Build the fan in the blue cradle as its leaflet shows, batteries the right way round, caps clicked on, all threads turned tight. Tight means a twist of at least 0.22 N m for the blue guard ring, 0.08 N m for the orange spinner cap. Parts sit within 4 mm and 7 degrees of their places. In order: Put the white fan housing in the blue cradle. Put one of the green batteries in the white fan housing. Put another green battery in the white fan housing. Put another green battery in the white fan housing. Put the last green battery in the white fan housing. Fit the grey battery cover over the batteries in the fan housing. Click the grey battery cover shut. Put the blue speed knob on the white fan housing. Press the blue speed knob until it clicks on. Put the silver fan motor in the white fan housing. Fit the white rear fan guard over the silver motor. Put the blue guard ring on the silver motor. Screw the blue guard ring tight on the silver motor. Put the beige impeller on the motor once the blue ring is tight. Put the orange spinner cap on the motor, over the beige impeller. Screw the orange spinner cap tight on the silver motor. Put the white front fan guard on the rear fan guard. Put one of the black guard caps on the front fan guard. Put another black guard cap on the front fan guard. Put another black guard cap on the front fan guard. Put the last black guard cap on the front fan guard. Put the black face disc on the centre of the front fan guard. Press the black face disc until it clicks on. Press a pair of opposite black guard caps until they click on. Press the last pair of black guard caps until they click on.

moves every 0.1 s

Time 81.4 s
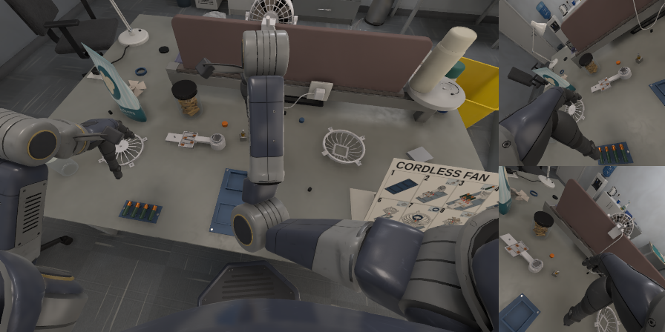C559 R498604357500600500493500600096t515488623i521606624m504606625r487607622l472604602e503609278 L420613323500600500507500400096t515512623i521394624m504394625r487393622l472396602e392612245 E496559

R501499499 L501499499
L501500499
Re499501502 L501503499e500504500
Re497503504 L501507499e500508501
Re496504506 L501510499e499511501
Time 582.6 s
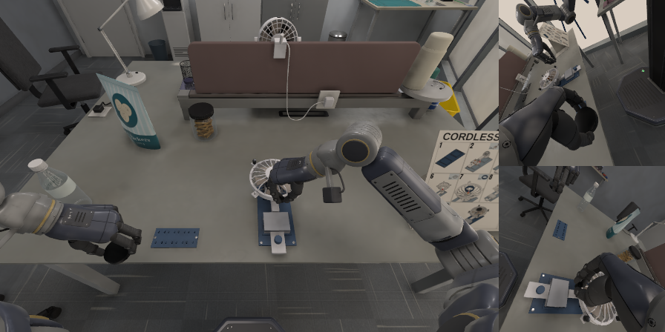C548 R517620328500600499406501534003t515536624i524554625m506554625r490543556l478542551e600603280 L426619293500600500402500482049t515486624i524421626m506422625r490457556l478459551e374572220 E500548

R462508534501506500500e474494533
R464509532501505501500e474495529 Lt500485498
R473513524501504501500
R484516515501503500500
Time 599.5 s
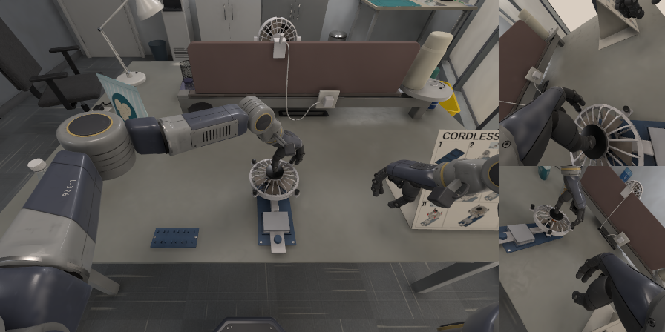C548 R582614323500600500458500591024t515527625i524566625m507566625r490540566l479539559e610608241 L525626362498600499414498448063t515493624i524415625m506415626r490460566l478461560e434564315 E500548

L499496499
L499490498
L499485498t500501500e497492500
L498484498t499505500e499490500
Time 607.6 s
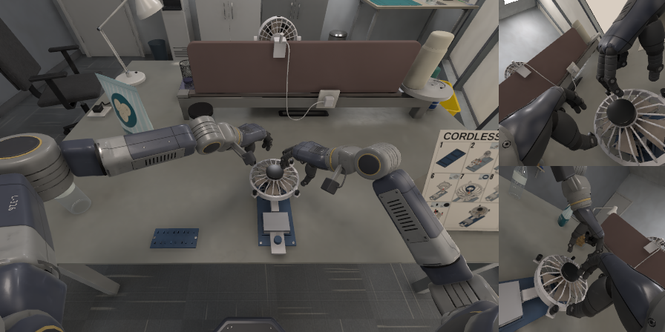C548 R529622353478595522433469567054t515506625i524575625m507574625r490540566l479539559e596617266 L506622368522595522433531433052t517492625i524426625m506425625r490460566l478461560e408569306 E500548

R499496547t500517500 L499498450t498486499
R499500551t500509499e495478538 L500501448e484517487
R500501548t500504499e493479534 L500501451
R501502532 L500503466
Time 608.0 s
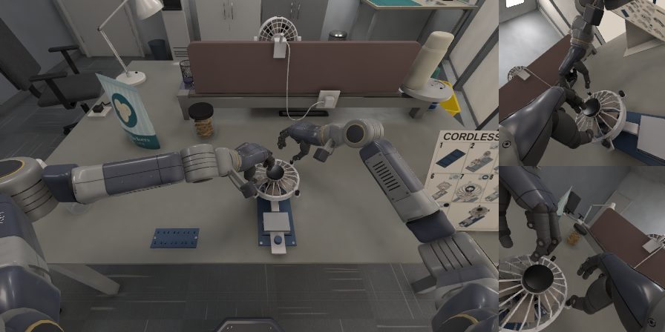C548 R529622374478595521433469567041t515519624i524575625m507574625r490540566l479539559e594608281 L506622347522595522433532433041t516481624i524426625m506425625r490460566l478461560e401576299 E500548

R500503514 L500504484
R500503504 L500504494
hold
hold
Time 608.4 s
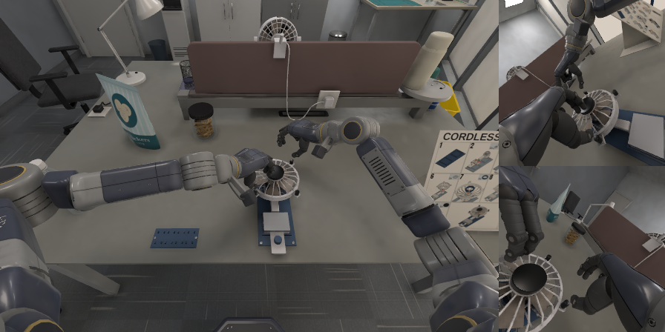C548 R529623377478595522433469567040t515519624i524575625m507574625r490540566l479539559e593607284 L506623345522595522433531433041t516481624i524426625m506425625r490460566l478461560e400579298 E500548

hold
hold
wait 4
R499504498 L500505499
R499508498 L500508499
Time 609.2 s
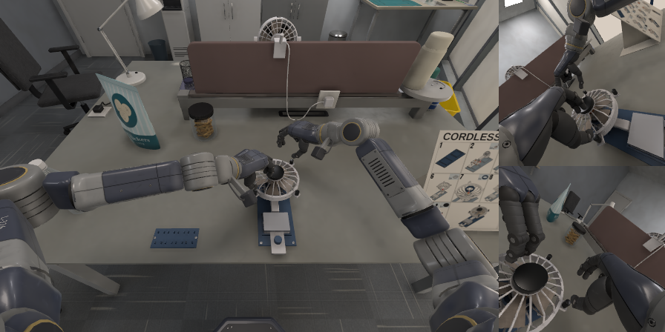C548 R529625376478595522433469567040t515519624i524575625m507574625r490540566l479539559e593607283 L506625345522595522433531433041t516481624i524426625m506425625r490460566l478461560e400579298 E500548

R499508499 L500508499
R499506499 L500507499
R499505499 L499507499
R500505499 L499505500
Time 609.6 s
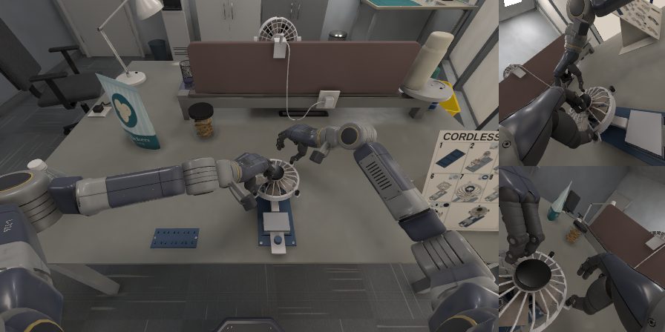C548 R529627376478595522433469567040t516519624i524575625m507574625r490540566l479539559e592609283 L506628345522595522433531433040t516481624i524426625m506425625r490460566l478461560e400582298 E500548

R500505499 L499505500
R500507499 L500507499t499500500
R499509500t499499501 L500509500
R499511500t499498501 L500510501t499502501
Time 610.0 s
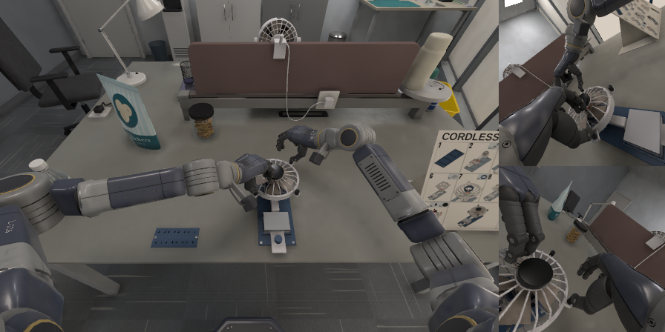C548 R529628377478595523433469567038t515522624i524575625m507574625r490540566l479539559e592610283 L506629345522595522433531433038t516478624i524426625m506425625r490460566l478461560e401583298 E500548

R500512500t499497501 L500512501t499504501
R500514501t500496501 L500513502
R501514502t500494501 L501514503t499506502
R501514502t500493502 L503514504t499508502
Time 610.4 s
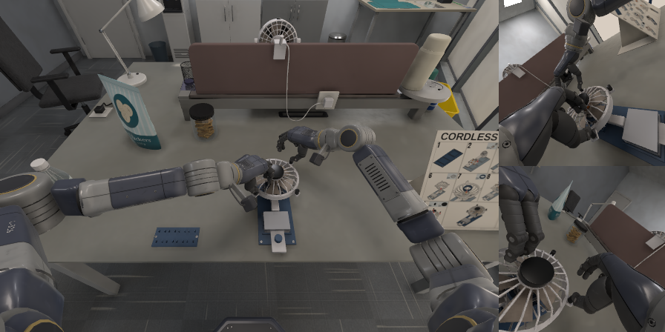C548 R530629378478595523433469567035t515524623i524575625m507574625r490540566l479539559e592610284 L506629346522595522432531433036t514476623i524426625m506425625r490460566l478461560e401583300 E500548

R501514504t500491502 L502513505t500509502
R499514505t500490502 L500514506t501510502
R497514504t499489502 L499514506t501510502
R496514503t498488502 L497514506t501510502
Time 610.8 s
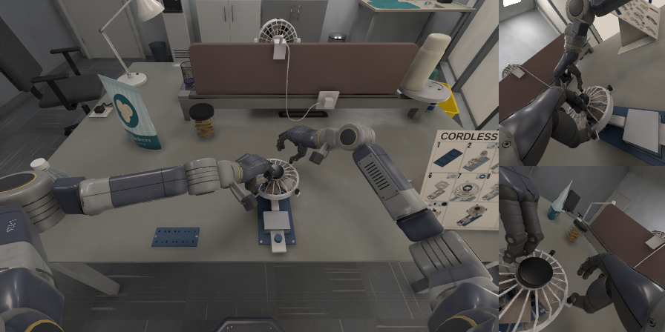C548 R530628378478595523433469567037t516523624i524575625m507574625r490540566l479539559e592610285 L506629346522595521432531433037t515477624i524426625m506425625r490460566l478461560e401583300 E500548

R496515502 L497514504t501511502
R497515500t499489501 L497514502t500512502
R498516499t499489501 L499514501t499514502
R499516499t500488501 L501514501
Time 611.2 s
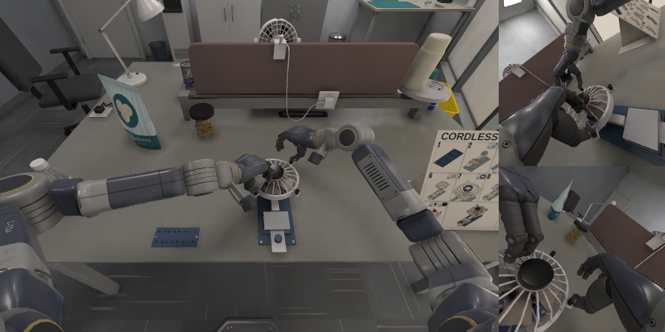C548 R529628378479595523433469567038t514522624i524575625m507574625r490540566l479539559e592610284 L506629346522595522432531433035t516475624i524426625m506425625r490460566l478461560e400583299 E500548

R501515499 L502514501t498517502
R502515500t501487502 L503514502t498518502
R501515502t502485502 L502514503t499519502
R500515503 L500514504t500519501
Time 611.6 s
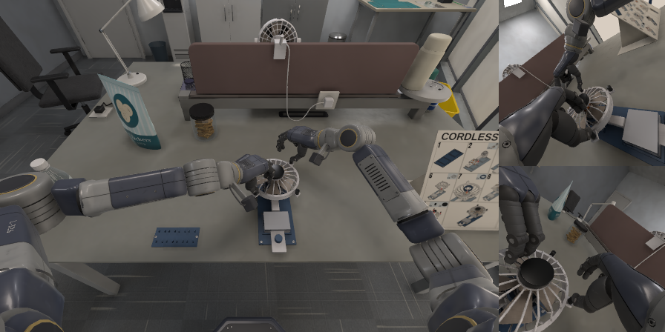C548 R529628378478595523433469567037t514523624i524575625m507574625r490540566l479539559e592610284 L507629346522595522432531433037t514477624i524426625m506425625r490460566l478461560e401583300 E500548

Rt502483501 L499515504t501519501
Lt501520501
Rt501483501
Rt501482501 Lt501520501
R500513501 L499513503
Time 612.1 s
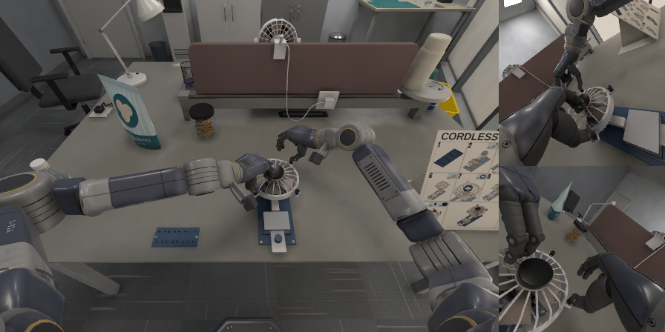C548 R529628378478595523433469567038t515522624i524575625m507574625r490540566l479539559e592610284 L506629346522595522432531433038t515478624i524426625m506425625r490460566l478461560e401583300 E500548

R500503501t501482501 L499501502t501521501e499498500
R500490500t501481500e505493503 L498488502e497488502
R504479496 L491477498500499500500e491482498
R509471488500501500500t499504500 L482471493500498500500t499492499e486477493
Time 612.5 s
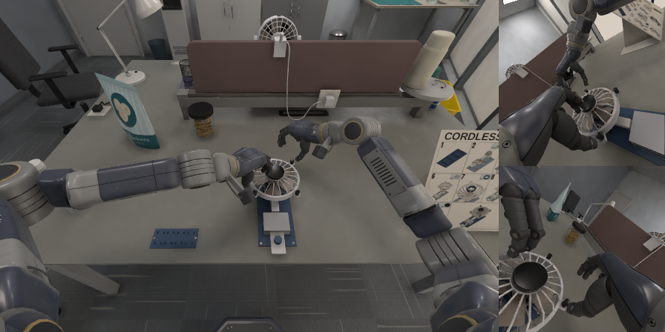C548 R530624376478595521433470568055t516504625i524575625m507574625r490540566l479539559e593606282 L504623345521596521433529432057t516498625i524426625m506425625r490460566l478461560e399577297 E500548

R517474478498503499500t499513500 L469475489499497501500t499485499
R524479472496505498500t499514500 L458482488497496502500t500485499
R529483469495506497500t500509499 L452486488495495502500t500491499e467472468
R532485468495506497500 L450487488495494502500t500496500e469471464
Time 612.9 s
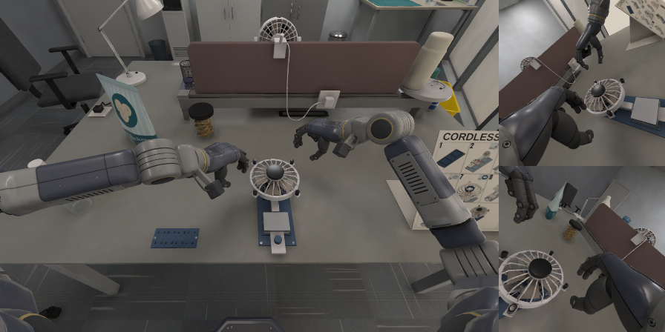C548 R542614364483597518438476574041t515518625i524575625m507574625r490540566l479539559e601605277 L485614340517597518437524426042t515482624i524426625m506425625r490460566l478461560e387567288 E500548

R533488466494507497500e508498488 L449489488496494503500e472472459
R533490465494507497500e516498476 L448491488496495503500
R534494464495506497500e518495471 L448493488495495503500
R535497464495506497500 L448495487495495503500
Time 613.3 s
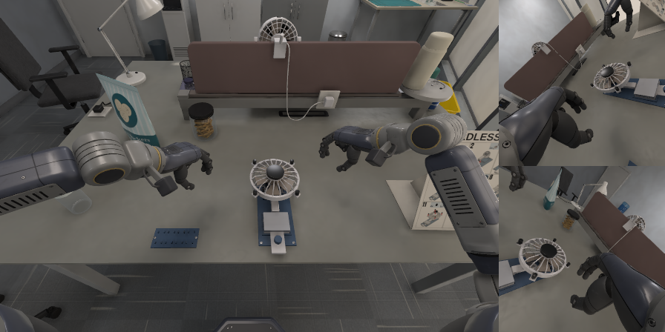C548 R557610349489599512445484582040t515519624i524575625m507574625r490540566l479539559e608604266 L462610335512599513443517420041t515481625i524426625m506425625r490460566l478461560e376555268 E500548

R534501464494506497500 L448498487495495503500
R534505465494506496500 L448499488496494503500
R534507465495506495500 L448502488496494503500e494498457
R533507466495506496500 L448505487495495504500e497499461
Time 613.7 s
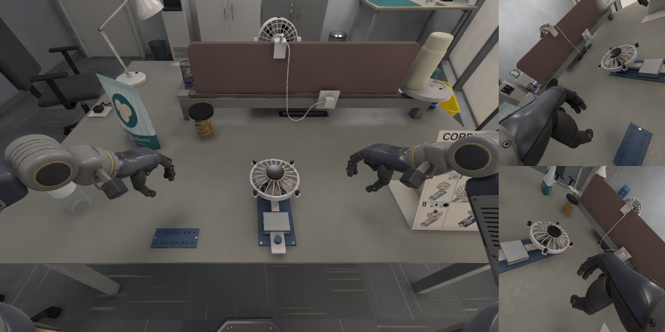C548 R570612335495600506451492587040t515519624i524575625m507574625r490540566l479539559e610607251 L442611330508599508449511415041t515481625i524426625m506425625r490460566l478461560e371553247 E500548

R529507470495505497500 L448506487495495504500e499503464
R523506476496504497500 L450507488496495504500e500504466
R516504483497503497500 L456507490497496503500
R511502489 L464506492497496503500
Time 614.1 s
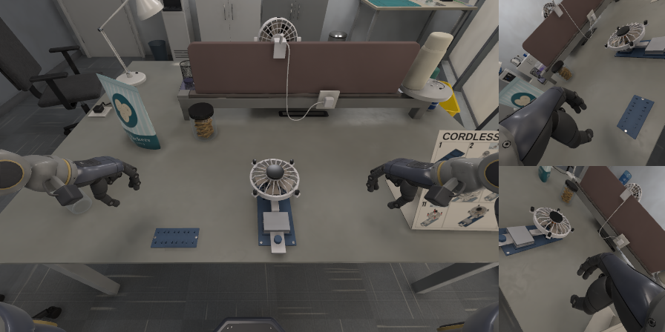C548 R581614324500600501457499590040t515519624i524575625m507574625r490540566l479539559e610608241 L418613325502600502456503410041t515481625i524426625m506425625r490460566l478461560e371555232 E500548

R505501494499501500500 L475503494498497502500
L484502496499498501500
L492501497499499501500
hold
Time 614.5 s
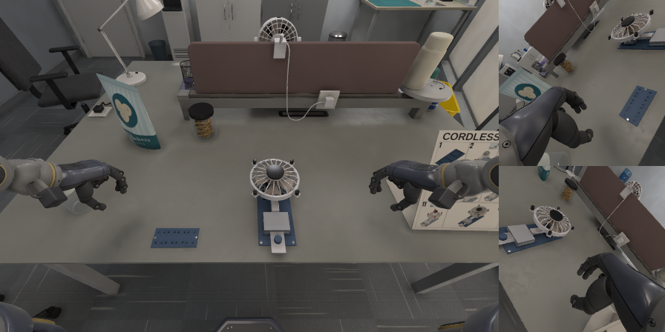C548 R582614323500600500458499591040t515519624i524575625m507574625r490540566l479539559e610608240 L412614323500600500458500409041t515481625i524426625m506425625r490460566l478461560e371556228 E500548

hold
hold
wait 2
L501499500
hold
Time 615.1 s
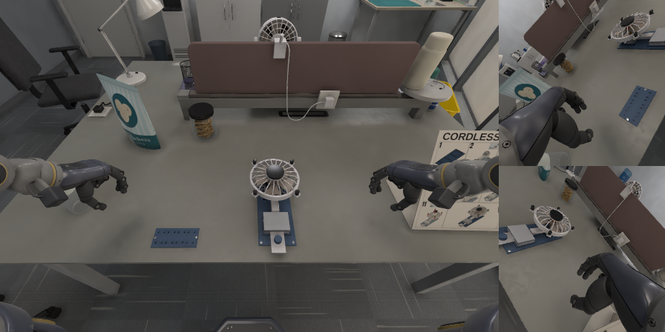C548 R582614323500600500458500591040t515519624i524575625m507574625r490540566l479539559e610608240 L412614323500600500458500409041t515481625i524426625m506425625r490460566l478461560e371556228 E500548

hold
hold
hold
hold
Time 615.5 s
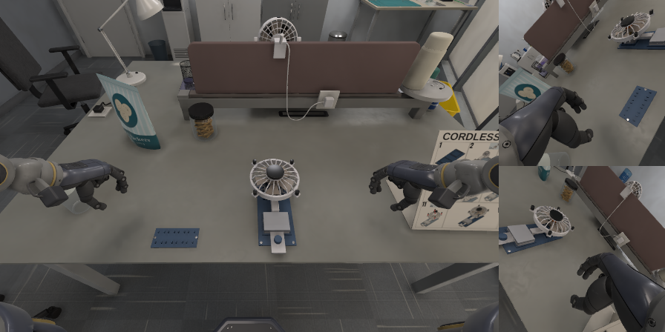C548 R582614323500600500458499591040t515519624i524575625m507574625r490540566l479539559e610608240 L412614323500600500458500409041t515481625i524426625m506425625r490460566l478461560e371556229 E500548

hold
hold
hold
hold
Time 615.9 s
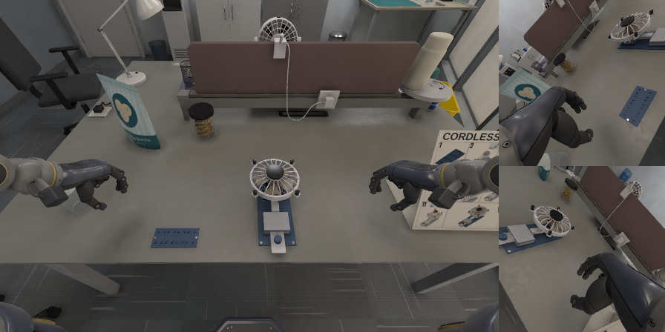C548 R582614323500600500458499591040t515519624i524575625m507574625r490540566l479539559e610608240 L412614323500600500458500409041t515481625i524426625m506425625r490460566l478461560e371556229 E500548

done
